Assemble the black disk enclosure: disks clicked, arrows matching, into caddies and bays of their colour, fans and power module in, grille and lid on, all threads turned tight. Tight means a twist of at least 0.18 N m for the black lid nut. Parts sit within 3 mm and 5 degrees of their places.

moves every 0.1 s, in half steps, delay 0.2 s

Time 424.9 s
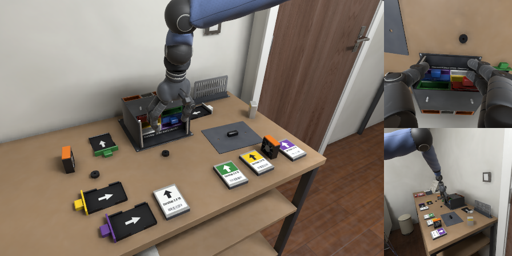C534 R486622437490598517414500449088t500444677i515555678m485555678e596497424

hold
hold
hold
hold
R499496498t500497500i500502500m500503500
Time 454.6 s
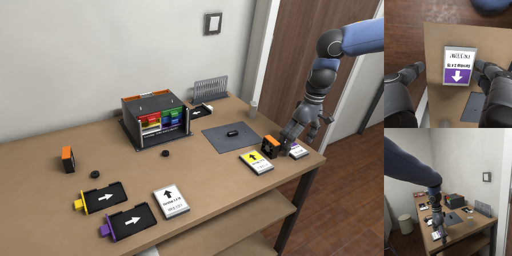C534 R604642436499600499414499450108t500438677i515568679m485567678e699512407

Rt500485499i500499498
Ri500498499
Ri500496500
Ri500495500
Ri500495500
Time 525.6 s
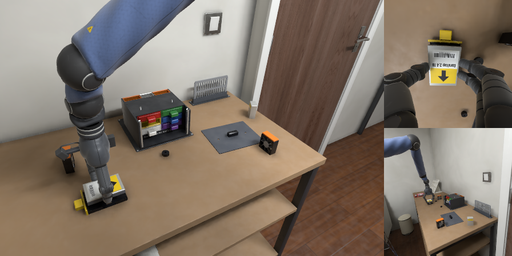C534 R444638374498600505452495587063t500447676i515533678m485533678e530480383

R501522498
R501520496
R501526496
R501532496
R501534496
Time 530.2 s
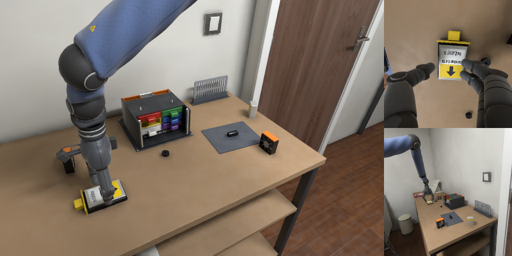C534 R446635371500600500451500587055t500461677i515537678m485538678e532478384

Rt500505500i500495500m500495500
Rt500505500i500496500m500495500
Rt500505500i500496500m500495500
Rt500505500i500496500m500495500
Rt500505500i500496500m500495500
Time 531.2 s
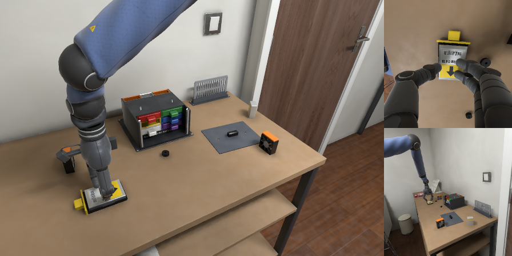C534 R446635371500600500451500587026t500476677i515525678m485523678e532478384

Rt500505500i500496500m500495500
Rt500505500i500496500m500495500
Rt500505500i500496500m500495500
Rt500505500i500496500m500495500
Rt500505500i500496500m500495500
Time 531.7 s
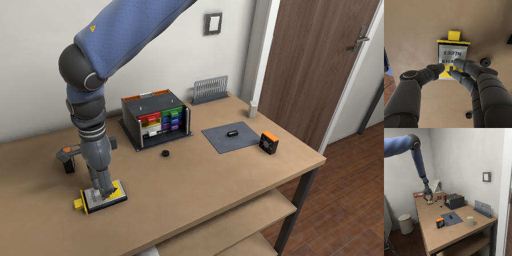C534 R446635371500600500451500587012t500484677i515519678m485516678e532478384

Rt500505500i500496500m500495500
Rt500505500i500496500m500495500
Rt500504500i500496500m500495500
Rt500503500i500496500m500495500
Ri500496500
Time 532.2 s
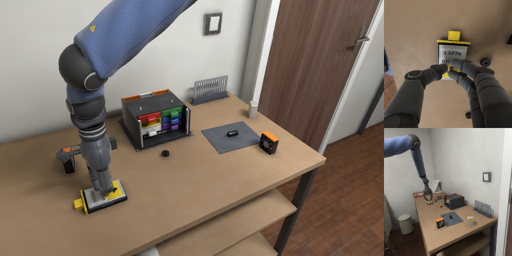C534 R446635371500600500451500587000t500490677i515514678m485510678e532478384

Ri500496500m500498500
Ri500496500
R501502498i500501500
R501510498t500509496i500495498m500493497
R499520498t500519490i500487494m500485493
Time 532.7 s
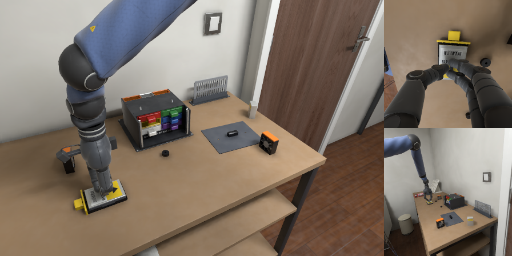C534 R446636371500600500451500587000t500492677i515510678m485507678e532478384

R499524498t500529482i500478489m500476487
R501524498t500520488i500485493m500482491
R501528496t500523485i500483491m500480489
R501530496t500528481i500479488m500476487
hold
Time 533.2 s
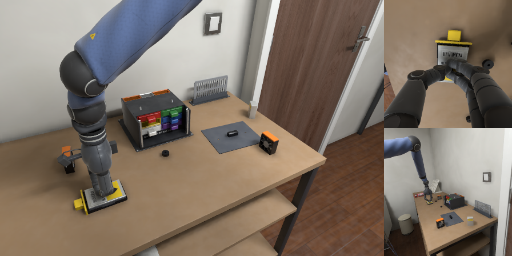C534 R446639371500600500451500587000t500497674i515505676m485504676e531481384

Rt500527482
hold
Ri500480489
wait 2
R501510496t500520487i500486492m500483491
R501492496t500491501i500512502m500510502
R499460496t500459505i500535504m500535504
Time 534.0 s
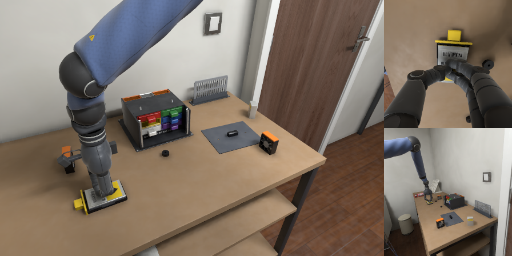C534 R446639371500600500451500587000t500498673i515505675m485504675e530481384

R493432494t500451505i500544504m500552503
R476440489502500501500t500459503i500536502m500543501
R459472485502500501500t500474499i500526499m500526499
R451498483502500501500t500487498
R458506487m500504499
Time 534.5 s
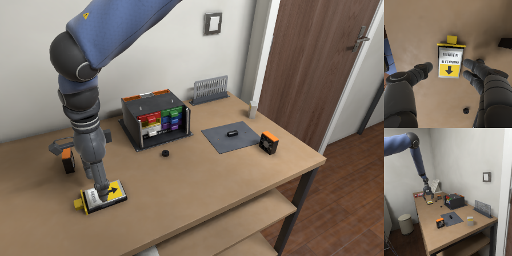C534 R441629369499600501451499587083t500447678i515550679m485554679e530475381

R477506494
R493500496
R501496498
hold
hold
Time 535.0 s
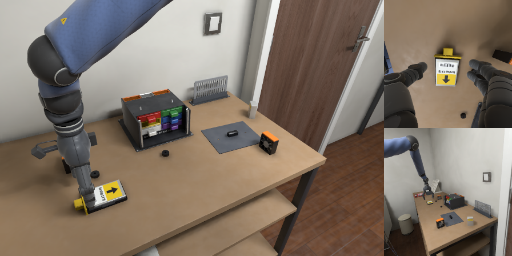C534 R436630368499600501451499587096t500440676i515558678m485558678e526477378

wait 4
R502498501
hold
R501498498
hold
R501500498t500506500i500496500m500496500
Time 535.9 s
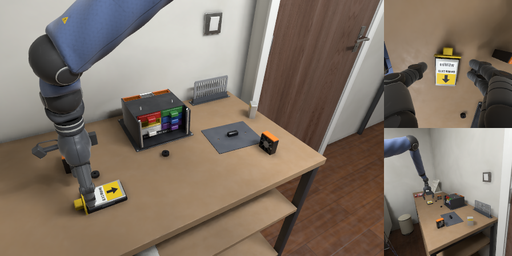C534 R436630368499600501451499587095t500440676i515558678m485558678e526477378

R501510498i500495500m500495500
R501524496502502501500m500495500
R501542496t500505500i500495500m500495500
R503556497t500504500i500495500m500495500
R503550497t500504500i500495500m500495500
R501534498t500505500i500495500m500495500
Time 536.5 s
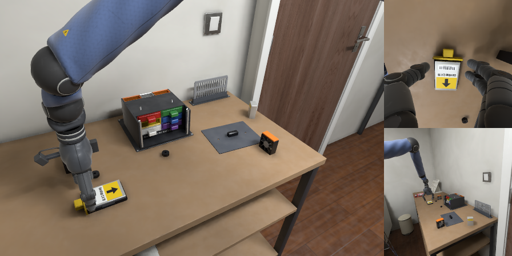C534 R436640368499600502452498588080t500448676i515550678m485550678e524483378

R501514498t500505500i500495500m500495500
Rt500505500i500501500m500495500
Rt500500501i500501500m500495500
Rt500507500i500494500
Rt500522497i500482498m500484498
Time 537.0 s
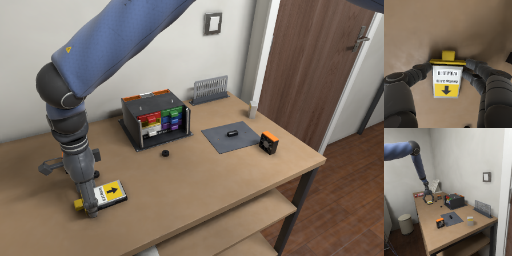C534 R436643367499600501452499588075t500451676i515549678m485546678e523486379

Rt500536491i500472495m500474495
Rt500539489i500471494m500471494
Rt500540488i500469493m500470493
hold
Rm500469493
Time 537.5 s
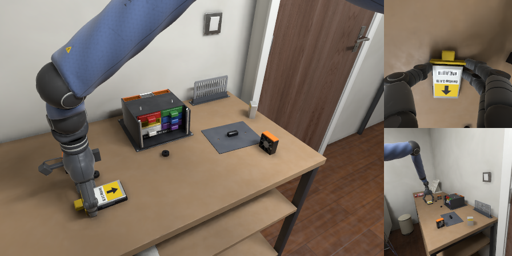C534 R436643367500600501452499588069t500454676i515546678m485544678e523486379

R501500498
R501488498
R502474501502504501500
R507464504500518500500
R514462508500534500500
R522472512500552500500
R526482517501566498500
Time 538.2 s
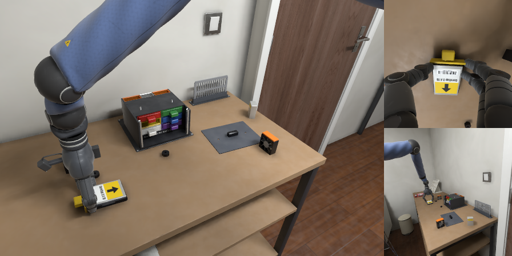C534 R437638368500600501460499592066t500456676i515546678m485542678e526483381

R528490520501572498500
R528490520501572498500
R530492518499572498500
R528492518499572498500
R528490518499572498500
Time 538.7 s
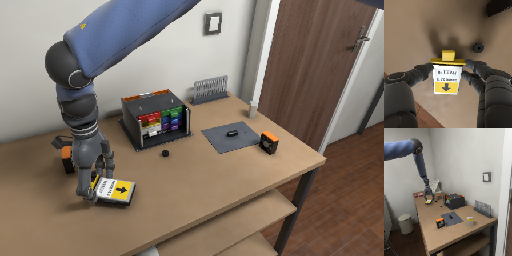C534 R445634374501600501526499597066t500456676i515546678m485542678e535488391

R528490518499574498500
R528490518499574498500
R528492520499572498500
R530492520499572498500
R528490518499572498500
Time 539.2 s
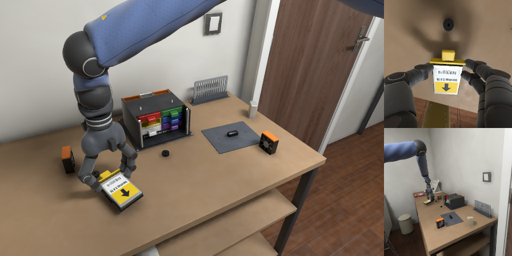C534 R451633379502600499576499565066t500456676i515546678m485542678e545495401

R528490518499572498500e534524528
R528492518498572499500e538526529
R526490519498572499500e542526530
R528492520498574499500e544532530
R528492518498574499500e544528528
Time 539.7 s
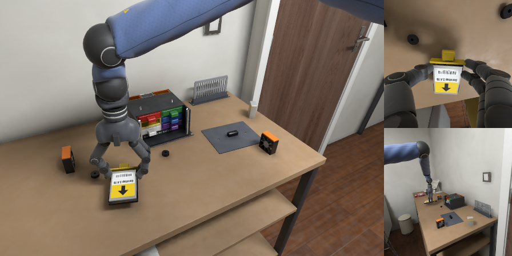C534 R459631384501600496600499504066t500456676i515546678m485542678e557501410

R528492518498572499500
R528490518498572499500
R530490518498572501500
R528490518498572501500
R528490518498572501500
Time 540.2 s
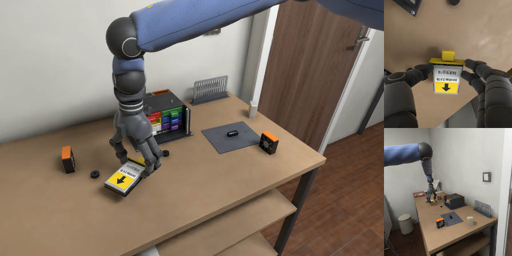C534 R466630390498600495581499441066t500456676i515546678m485542678e570508417

R529492516498572501500e538502514
R528490518499574502500e533480509
R527488515499572502500e536492512
R529490516498572501500e540516515
R530492518498572501500e540520515
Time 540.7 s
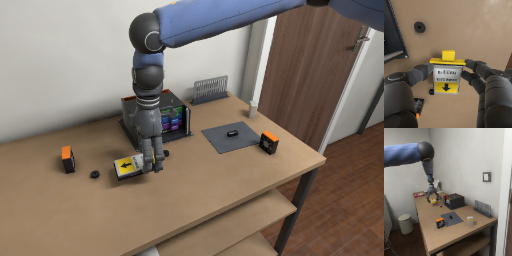C534 R474628395494600497527499404066t500456676i515546678m485542678e581508421

R528494518500572500500e527496507
R526490517500572500500e522478504
R527488515501572502500e522486504
R528488518501574502500e527498507
R528490518499572502500e520484503
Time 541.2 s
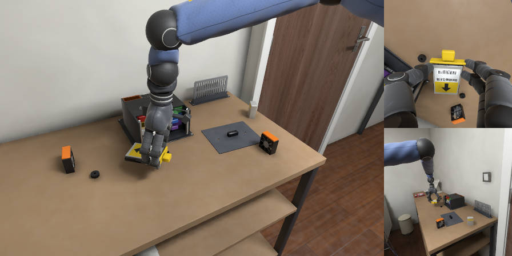C534 R481627400492600502462499408066t500456676i515546678m485542678e589506424

R523490521500568500500e512480501
R517492521502560501500e506490500
R507494519502540501500t500536490i500468493m500472493
R500494516502520501500
R497494510500508500500
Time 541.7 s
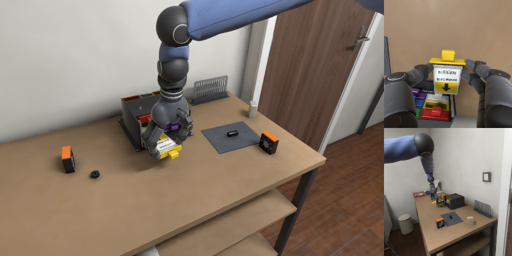C534 R488625407494600507415499447066t500456676i515546678m485542678e592504424

hold
R501496498502500501500
hold
hold
hold
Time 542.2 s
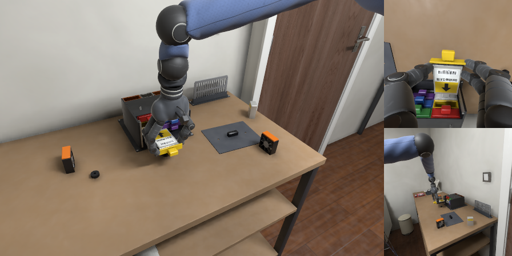C534 R488625408494600507413499451066t500455676i515546678m485542678e592504424

hold
R497496495
hold
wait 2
R492496506502502499500
R482498520504502499500
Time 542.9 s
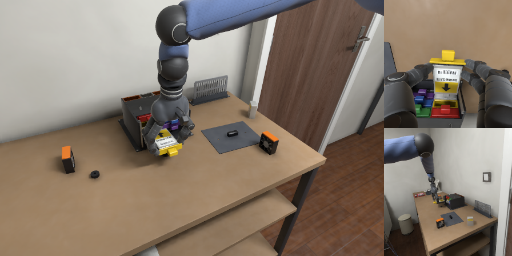C534 R487625408494600507413499450066t500455676i515546678m485542678e592504424

R471498538506500500500
R465498553506500500500
R467496555
R473496549e477504494
R478496536e481502495
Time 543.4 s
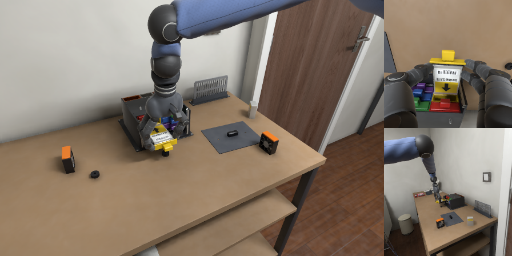C534 R481626418495599510413501451066t500455676i515546678m485542678e586504423

R483496524e485504496
R491496512
hold
hold
hold
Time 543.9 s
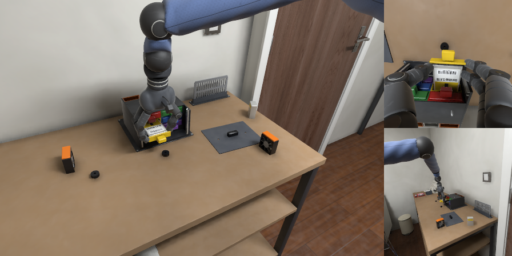C534 R477626425495599511413501451066t500455676i515546678m485542678e583504422

R499496498500500500500t500528493i500476495m500479495
Rt500510499i500492499m500493499
Rt500499500i500501500m500501500
Rt500498500i500502500m500502500
Rt500497500i500503500m500503500
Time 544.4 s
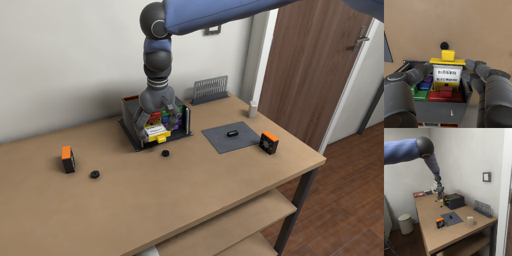C534 R477626425495599510413501451069t500454676i515547678m485543678e583504422

Rt500497500i500504500m500504500
Rt500492500i500508500m500510500
Ri500505500m500509500
hold
hold
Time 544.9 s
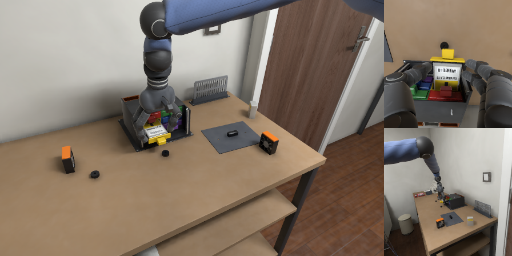C534 R477626425495599511413501451084t500447676i515554678m485552678e583504422

R501498496t500499501
R506498485499500498500
R517498469497500497500
R530500444495500497500e508484500
R542500428491500495500e511470499
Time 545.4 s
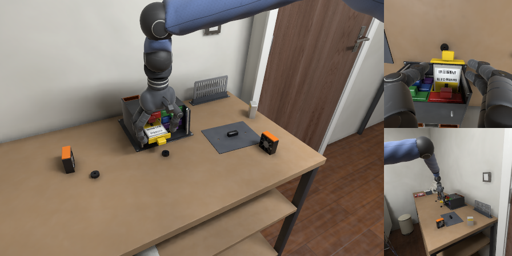C534 R478626423496599510413501451087t500444677i515554678m485554678e584504422

R542500437491500495500e516480502
R544504458491500495500e523498506
R552512493493500496500
R559514520492500498500
R549512534
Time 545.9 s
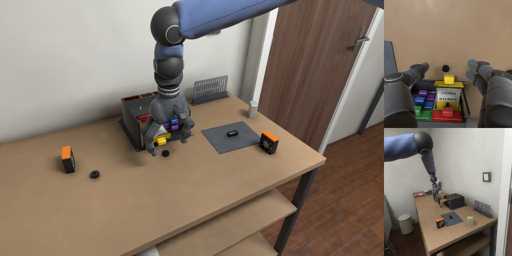C534 R492628412500600503413501451087t500444677i515554678m485554678e590500423

R531508533496498499500
R503500534502498501500
R484492537505500503500
R471490546512500507500e490496497
R463492561520502511500e492498498
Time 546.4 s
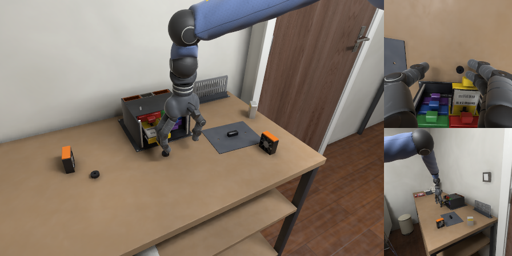C534 R496629420499600502413500450088t500444677i515554678m485555678e598502425

R465496563522504512500e498514501
R469498554520502510500e495524503
R475496541e496514501
R480496530507500504500e490508499
R484496523
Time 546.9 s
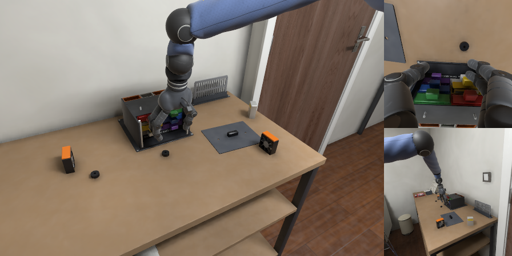C534 R487629436491598516413500450088t500444677i515554678m485554678e596503425

R487496517
R490496516
hold
hold
Rm500501501
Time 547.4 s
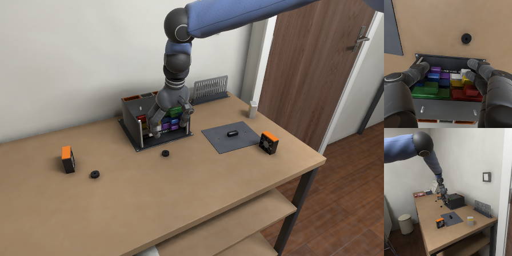C534 R486629438490598516415500447087t500444677i515554678m485554678e595504425

hold
Rm500502501
R494496509t500504500i500496500m500496501
R499496498t500511500i500488500m500488501
R510492480t500511500m500488500
R524484455t500512500i500488500m500488500
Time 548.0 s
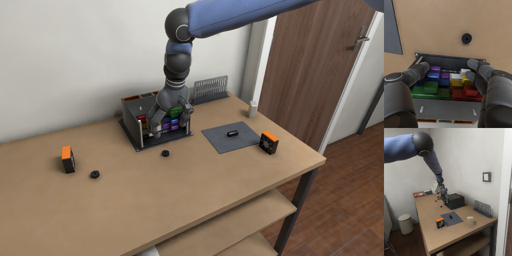C534 R486629437489598517415500447081t500448677i515550678m485552678e596504425

R532472436t500512500i500488500m500488500e520482501
R514456440499504498500t500504499i500496499m500497499e503474497
R485444455497504497500t500516496i500487497m500487497e480470490
R447440467495504497500t500502500i500499500m500499500
R421438471495504497500t500513497i500490498m500490498
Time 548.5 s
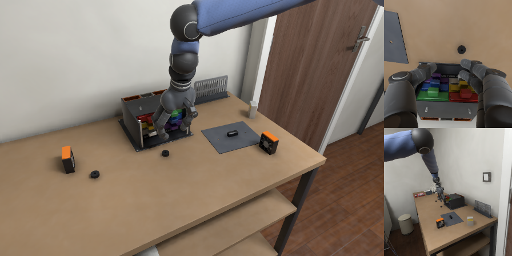C534 R489621426490598517413500451050t500464676i515535677m485537677e598498424

R402452470495506497500t500496501i500502501m500500501e402480470
R395468466493506496500t500496501m500500501e386462455
R391482465493506496500e379472449
R391490465495506497500
R391496467495506497500
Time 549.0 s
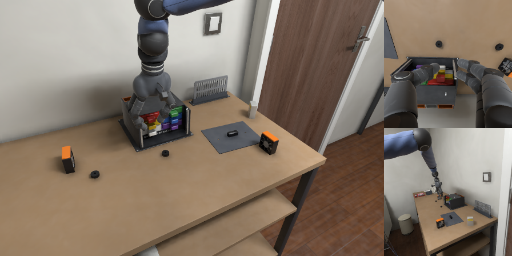C534 R465611418494599511411500455045t500466676i515533678m485533678e572490415

R391498467494504498500
R391498465494506498500e388524439
R391500465494506498500
R389504464494506498500
R393512465494506498500
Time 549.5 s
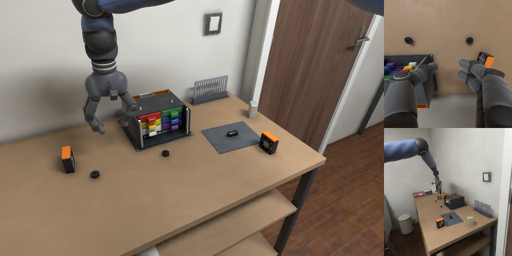C534 R439611410498600506408500460046t500465676i515533678m485533678e543495400

R401524467496504499500
R410532472496504499500
R433534478498504499500
R457526484
R481512493
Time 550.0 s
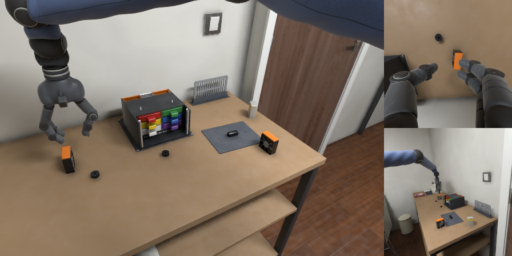C534 R413616402500600500407500464046t500465676i515533678m485533678e517508377

hold
hold
R504498499500500500500
hold
hold
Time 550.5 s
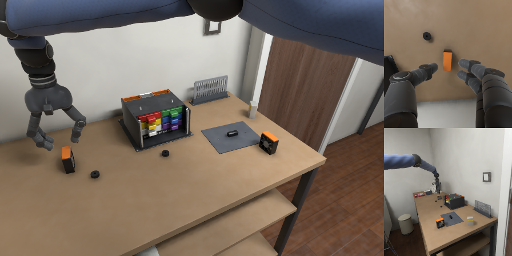C534 R409619401500600500407500465046t500465676i515533678m485533678e514510374

hold
hold
R504498499
R506498500
hold
